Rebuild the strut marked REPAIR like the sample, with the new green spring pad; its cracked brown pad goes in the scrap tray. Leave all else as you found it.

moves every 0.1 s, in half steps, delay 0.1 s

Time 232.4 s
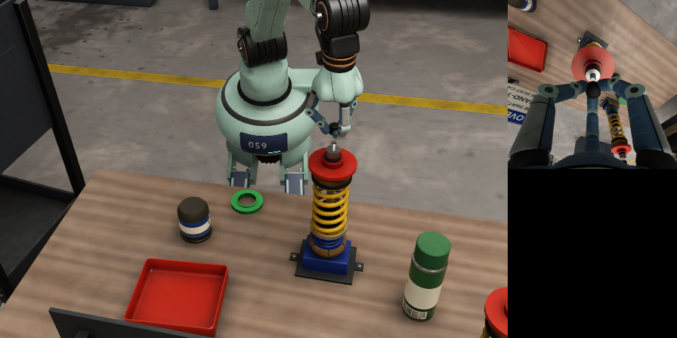C541 R533674475500600500596500474014t500485644i516508644m490506642e509621558

R538510528t501512494i480487487m512496494
R551526539500498500500t501509496i482490489m508496496
R559542546500494500500t501507497i485491491m505498498
R563558550500492500500t501506497i486493492m504497498
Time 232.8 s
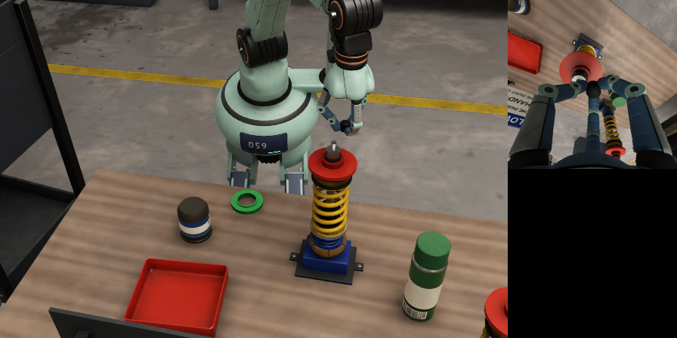C541 R541677480500600500597500474015t500484644i517507645m490509643e510619561

R561570548500492498500t501506497i487494493
R557576544500490498500t501507497i486494493m505496497
R553582539500488500500t501508496i485493492m507495496
R548586535500488500500t501508497
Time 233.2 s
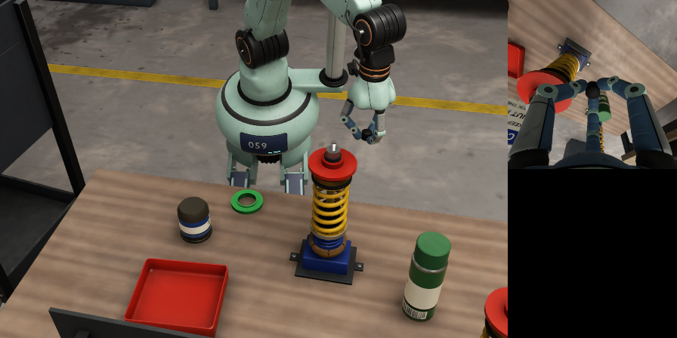C541 R554692491500600500598500481016t500483645i516507645m488509644e512617566

R542592531500486498500t501507497m507496497
R536594528500486498500t501507497i487493493m506496497
R532596526500486500500
R528598522500486500500
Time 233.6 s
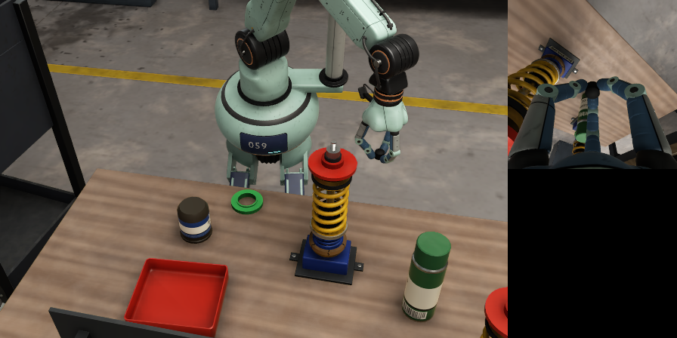C541 R564712498500600500600500491016t500483645i515507645m488508644e517619564

R523602518500486498500t501507497i487494493
R521602515500488498500t501507497m506496497
R517604513500488500500t501506497
R513602511500490500500t501506497
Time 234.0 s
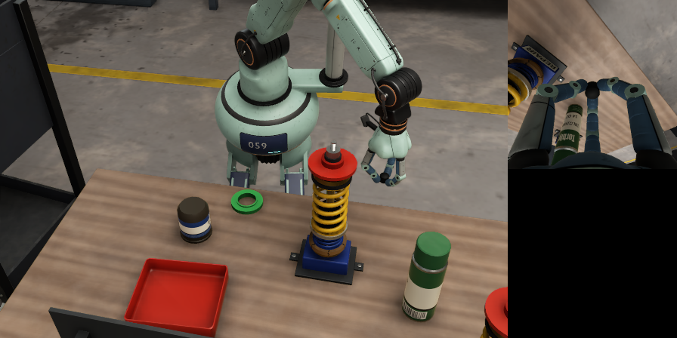C541 R570738502500600500600500503016t500483645i514508645m487507645e525627556

R509602507500492498500
R506604506500494498500
R504592502500496500500
R502578500t501507497i489493494m507498497
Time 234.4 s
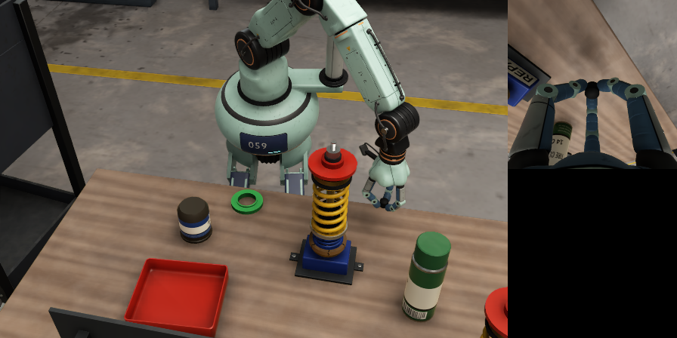C541 R572761504500600501600500509016t500483645i514508644m487507645e532637548

R500556500
R500538500t501505498i491494495m505499498
R500516500t501504498i492495496m503499499
Rt501503499i493496497
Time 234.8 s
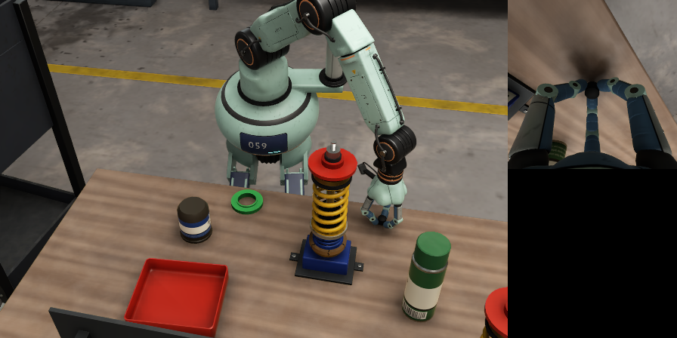C541 R572772504500600500600500509017t500483645i514508644m486507645e535642544

Rt501504498
R500500500t501504498
R500502500t501504498
R500506500
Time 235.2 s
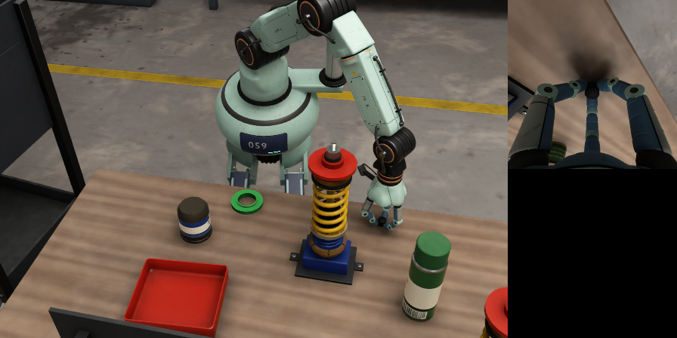C541 R572772504500600500600500509017t500483645i514508645m486508645e535642545

R500508500t501504499
R500510500t501504499m504499498
R500510500
R500510500
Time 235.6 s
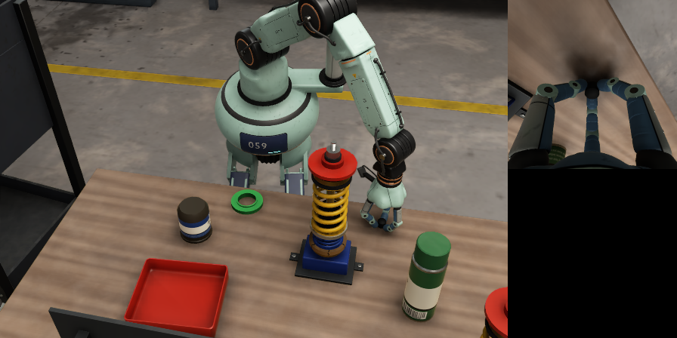C541 R572774504500600500600500509017t500483645i514508645m486508645e535643544

R500500500t501505498i491494496m506497497
Rt501505498i491494495
Rt501505498
Rt501505498i492495495
